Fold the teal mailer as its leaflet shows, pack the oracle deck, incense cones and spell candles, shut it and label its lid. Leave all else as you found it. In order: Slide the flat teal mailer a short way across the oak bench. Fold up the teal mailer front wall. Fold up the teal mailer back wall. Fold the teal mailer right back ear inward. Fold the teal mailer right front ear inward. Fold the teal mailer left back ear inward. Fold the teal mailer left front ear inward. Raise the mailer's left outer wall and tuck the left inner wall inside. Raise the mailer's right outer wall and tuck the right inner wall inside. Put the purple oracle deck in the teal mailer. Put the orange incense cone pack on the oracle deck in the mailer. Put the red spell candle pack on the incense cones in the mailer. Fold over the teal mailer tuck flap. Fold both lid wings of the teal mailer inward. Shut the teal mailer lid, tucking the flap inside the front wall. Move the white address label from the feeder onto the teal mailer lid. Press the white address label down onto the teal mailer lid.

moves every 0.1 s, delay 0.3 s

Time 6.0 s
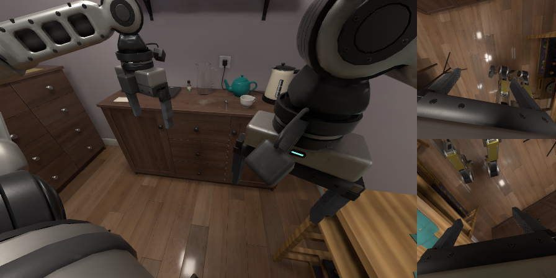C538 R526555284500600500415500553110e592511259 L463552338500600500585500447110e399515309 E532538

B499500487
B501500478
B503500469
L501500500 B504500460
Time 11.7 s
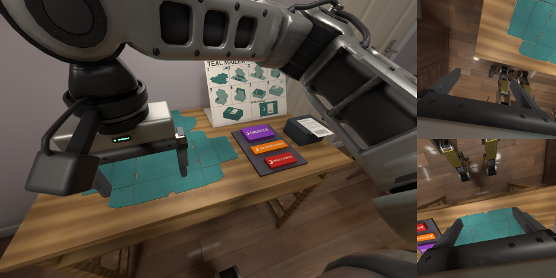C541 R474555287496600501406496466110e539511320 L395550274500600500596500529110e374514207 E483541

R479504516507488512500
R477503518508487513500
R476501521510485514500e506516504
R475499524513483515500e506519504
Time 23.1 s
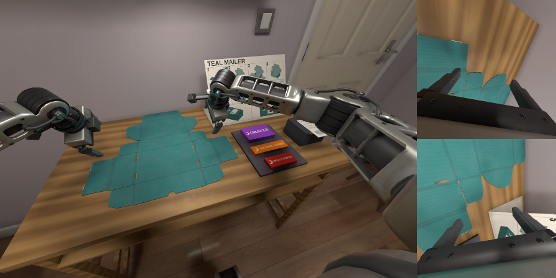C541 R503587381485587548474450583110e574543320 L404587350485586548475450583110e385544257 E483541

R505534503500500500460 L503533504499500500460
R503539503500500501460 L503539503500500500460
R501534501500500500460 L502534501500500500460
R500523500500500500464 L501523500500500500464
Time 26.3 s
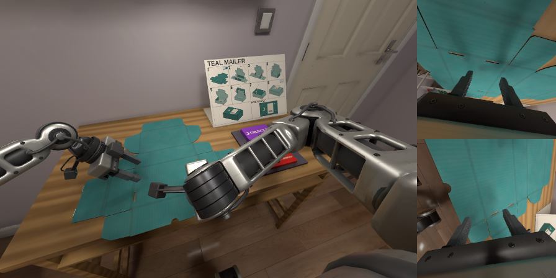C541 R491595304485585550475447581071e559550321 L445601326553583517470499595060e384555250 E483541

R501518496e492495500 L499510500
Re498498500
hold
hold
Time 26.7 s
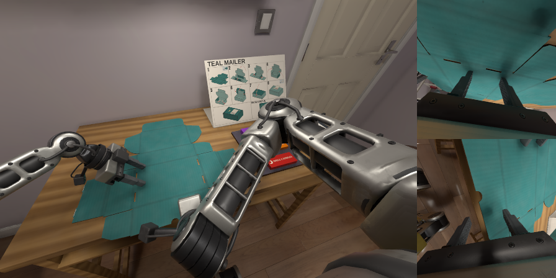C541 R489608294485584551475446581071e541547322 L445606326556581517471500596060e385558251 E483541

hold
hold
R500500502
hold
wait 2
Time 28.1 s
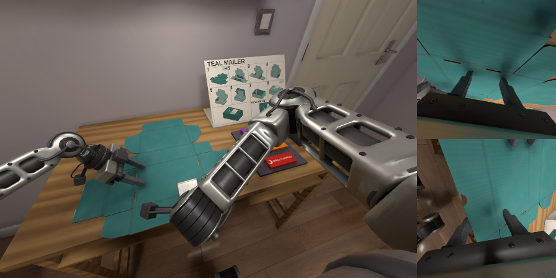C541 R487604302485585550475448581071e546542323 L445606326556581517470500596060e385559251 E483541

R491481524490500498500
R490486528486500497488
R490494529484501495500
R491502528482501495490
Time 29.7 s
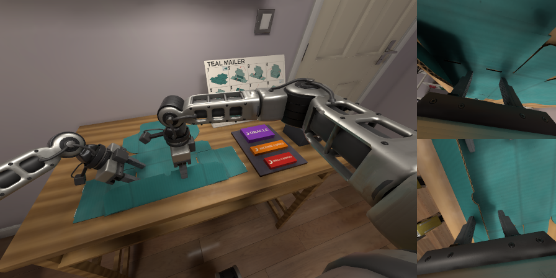C541 R479600327499600499471501596050e551538324 L445606327556581518470500595059e385559251 E483541

R509504472511500503500
R507513477513500503470 L500509497
R505511483508500502500 L500504497
R503505489502500501460 L500498497
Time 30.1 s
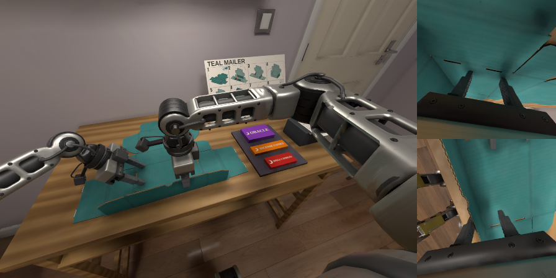C541 R483596316497600507471493595050e554536324 L445606327556581518470500595059e385559251 E483541

R502501495500500500476 L500490498
L500483500
L500487500
hold
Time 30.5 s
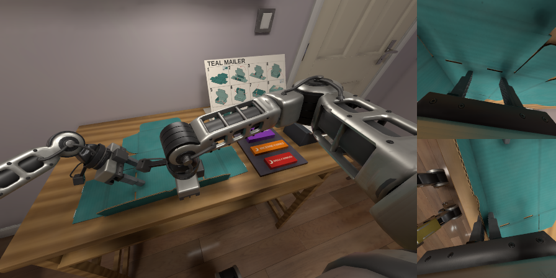C541 R485599309494598517472482594003e555537324 L445605326555582517471500596060e385558251 E483541

hold
hold
L494489500
L487475499500500500495
R501501497 L478461497497498498500
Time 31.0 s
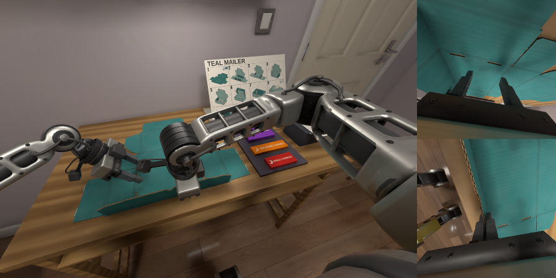C541 R485599309495598517471482594003e555537324 L445601326555582517471500596060e384556251 E483541

R502499494 L472456496493496495500
R504498489499500501500 L473462496487491490500
R505496486499500502500 L477474496480486485500
R506493484498500503500 L481485496477484483500
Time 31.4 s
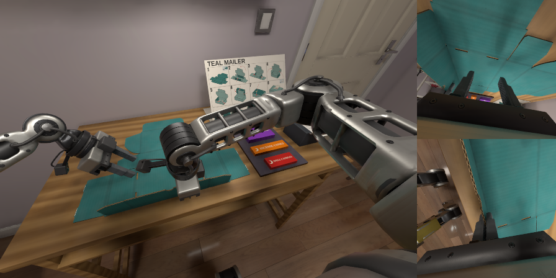C541 R485599308495598517471482594003e555537324 L440591325556582516470502595055e382552249 E483541

R507491483497500504500e508495499 L484492497477484483500
R508489483497500505500 L487496498477485483500
R508488484496500506500 L488497499477485483500
R508487487495500507500 L489499499477484483500
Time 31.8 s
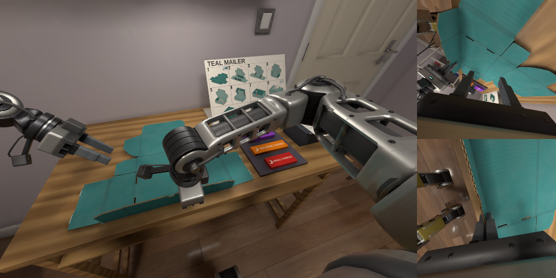C541 R487597303493599515472483594003e557537324 L429579323569572507456533584055e381548248 E483541

R507486490495499507500 L489500500477484483500
R506487493496499506500 L488502500477484483500
R505489496497500505500 L489504501477484483500
R503494498498500504500 L490509501477484483500
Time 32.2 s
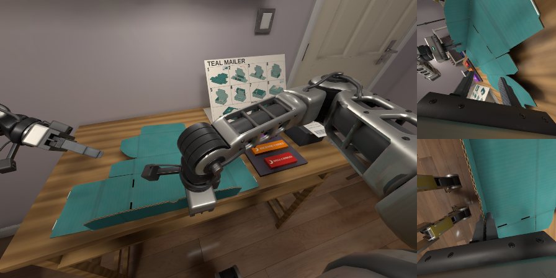C541 R491592296484598510473486595003e564535323 L424577323584554503453570554055e381551249 E483541

L494515503477486484500
L511523508480491486500
L531527513483498489500
L547523516489506493500
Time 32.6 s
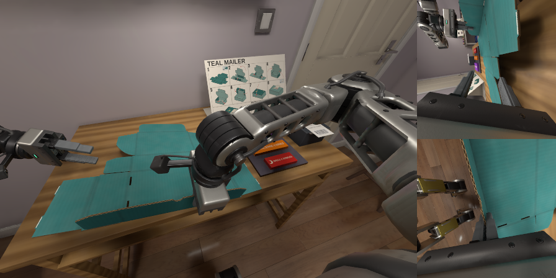C541 R493587294477597506473488596003e571534322 L419579323594533510466593515055e382555247 E483541

L552516516494512497500
L542510512497511499500
L528506508499507500460
L513503504500503500460
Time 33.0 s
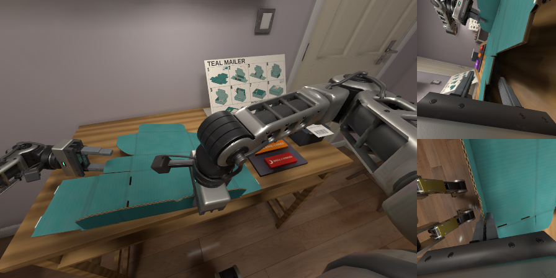C541 R493587294477597506473488596003e571534322 L430589328598519507482598489055e390562255 E483541

L504501501500501500460
hold
hold
L500500500
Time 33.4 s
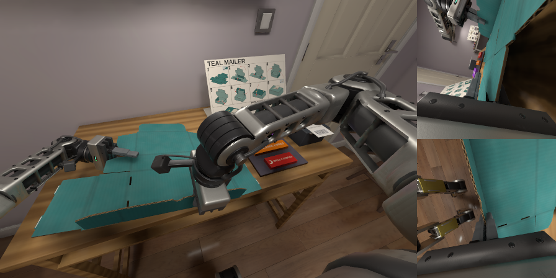C541 R493587294477597506473488596003e571534322 L443592331598518494482598489015e400564265 E483541

hold
hold
hold
hold
R500500499
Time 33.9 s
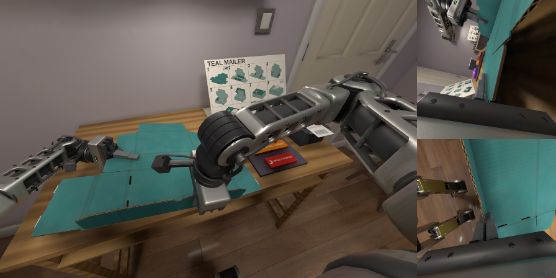C541 R493587294476597506473488596003e571534321 L443592331598518495482598488003e400564265 E483541

hold
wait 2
L500498500505501501500
L501496501510502503500
R499502501500500499500 L500496501515503504500
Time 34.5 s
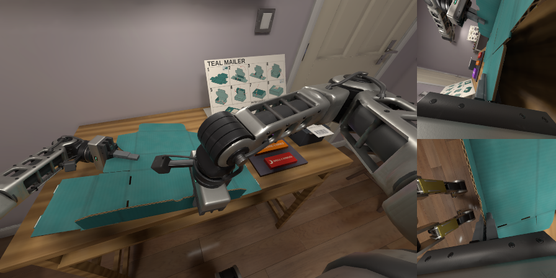C541 R493587294476597506473488596003e571534322 L443592331598518494482598489003e400564265 E483541

R498504502501500498500 L500497502519504504500
R496506505501500497500 L498499504524504504500
R495507507502500496500 L497501506527505504500
R493509512503501496500 L496504509529505504500
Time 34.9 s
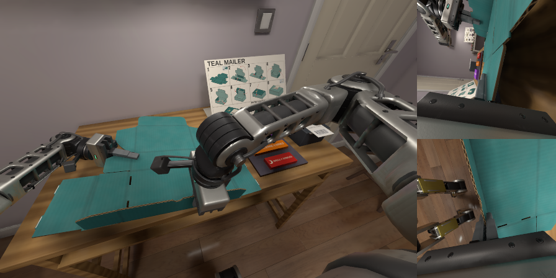C541 R492588294477597506473488596003e570534322 L443591332597523494478597505003e398563265 E483541

R492510515503501496500 L495505511531504504500
R491511520503500495500 L494507513533503504500
R489511522503500495500 L493509514534503504500
R489511523503501495500 L493510514533502504500
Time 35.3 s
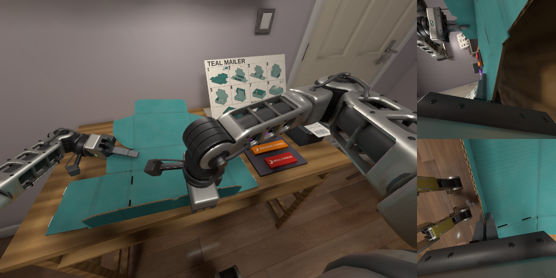C541 R490592298484598510473486595003e565535323 L442591335596529498475586544003e398562265 E483541

R490510523504501496500 L493508513532501505500
R492507520503500497500 L495506510530501505500e495503492
R494504516502500498537 L497504506527500506500
R496501509 L499501500523500506500
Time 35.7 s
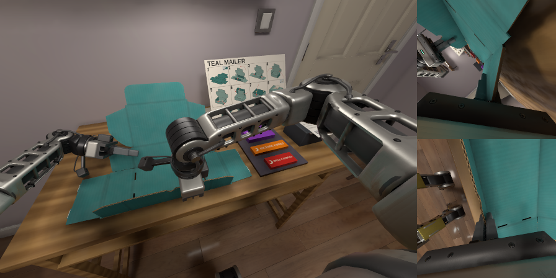C541 R486597307492599514471485595003e559536323 L439594341594532509474555580003e400563266 E483541

R499497502501501500540 L501499496518500505500
R501488498501501500515 L501499495514500504500
R502479497500500501516 L501500495511500503500
R508472498 L501500496508500502500
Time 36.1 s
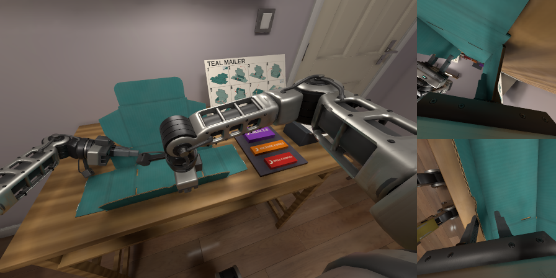C541 R483598313495599516471483594044e555536324 L438596342592534521471520594003e396566261 E483541

R515469500498499502500 L501500497507501502500
R524474505497499504500 L501500497507501502500
R532483510496499505500 L501500497507500502500
R535489512495499506500e553498486 L502501497508500502500
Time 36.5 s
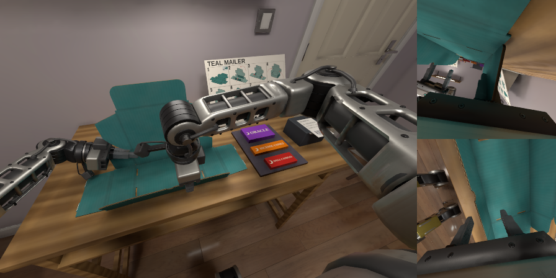C541 R486589312494599516471483594060e557532324 L439595340590534526470505595003e393567255 E483541

R536492513495499507500e552501481 L502501496509500503500
R536494515495499506500e550503478 L502501495511500503500
R535496517495499506500e545505475 L502502495513500504500
R533497520495500506500e539503474 L502502493516500505500
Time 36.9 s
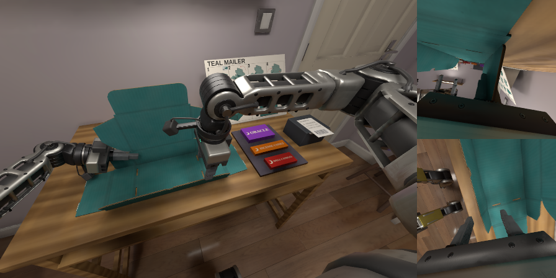C541 R499581316485598510471486595060e576530320 L439595339589534530471493595003e391569252 E483541

R531498523494500507500 L502503492519500506500
R526499527494499506500 L502504492519501506500
R521501532494499506500 L502504493518501505500
R513504536495499506500 L501503495513500504500
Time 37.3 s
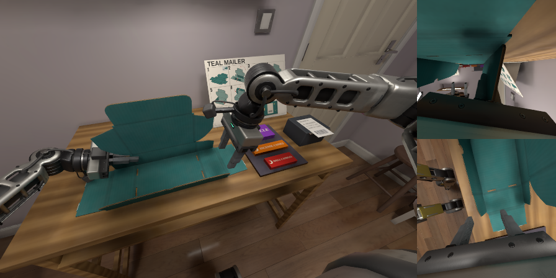C541 R514579324475597502471491595060e597531309 L440596336587533538471471591003e389571245 E483541

R506508538496500506500 L501502497507500502500
R500513538499500507500 L499500501497501499500
R497518536502499508500 L498498506487500496500
R494523534505499509500 L497497509478500493500
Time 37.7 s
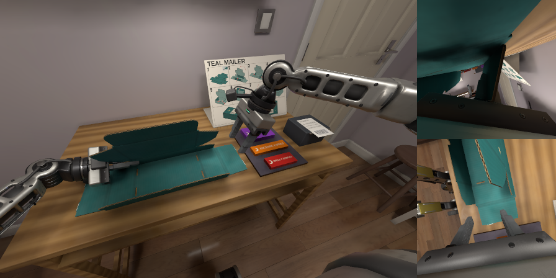C541 R522580338466594494471496596060e603533304 L441597334584530545474449582003e388574238 E483541

R489525531507499510500 L497497511474500492500
R482526525509500509500 L497498512474500492500
R476525517509500508500 L497499510477500493500
R474520506507500505500 L499500506486499495500
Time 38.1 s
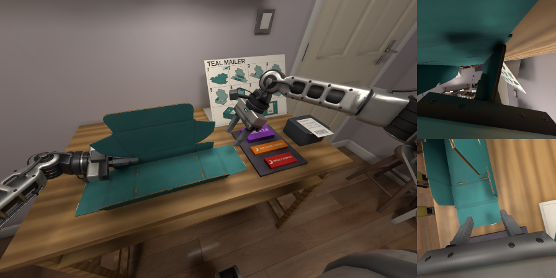C541 R521589354454589496470489595060e599538307 L440596337587533537472472592003e389572243 E483541

R475513498505500503500
R483506495e496499503 L500500500500500500500
Re498497502
hold
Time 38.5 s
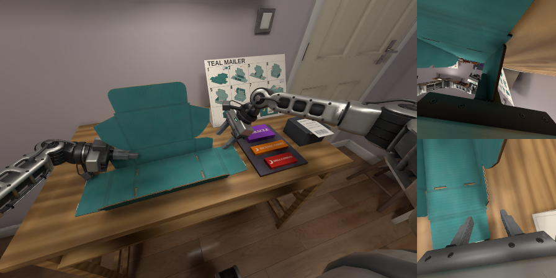C541 R511598360446584505472476593060e595544309 L439595340590534528470501596003e392568253 E483541

hold
R488503489501499500500
R479505478500498500500
R486503474497499499500
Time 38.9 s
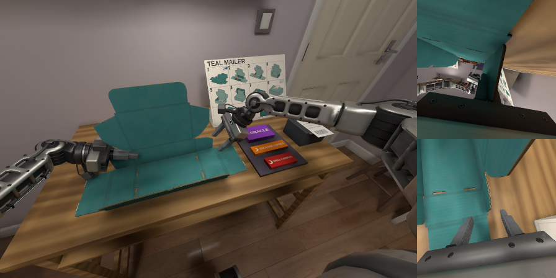C541 R508599359445584506472475593060e594544310 L439595340590534527471501596003e392568253 E483541

R499499477495500498500
R502499476
R497500475
R489500475
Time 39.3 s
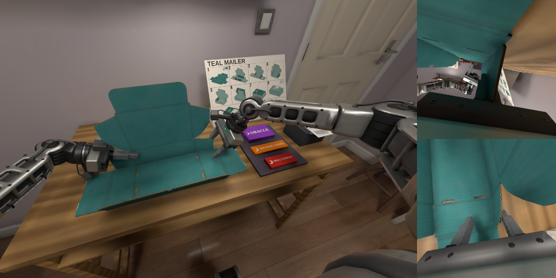C541 R503600350446584504470477593060e593544311 L439595340590534527471500596003e392568253 E483541

R482500477
R476500482
R474500489
R472499497
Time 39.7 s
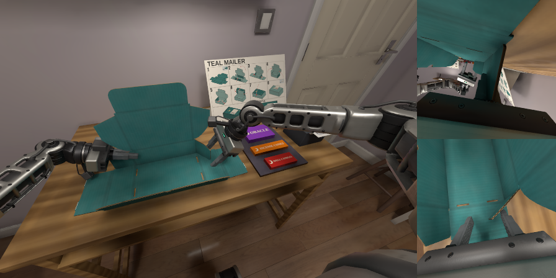C541 R500600340447585502470479593060e595544309 L439595340590534526472501596003e392568254 E483541

R471499504
R473499510
R478500515e476498511
R486500513e484498507
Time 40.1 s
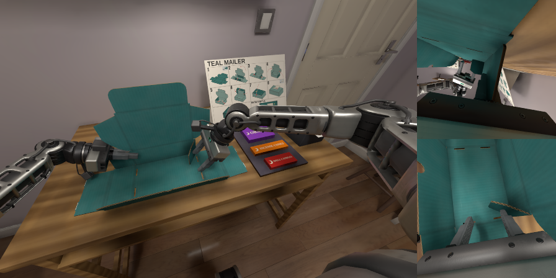C541 R489600336447585502470479593060e588545313 L439595340590534527471500596003e392568253 E483541

R496499507
R511497493
R525494482
R534485485
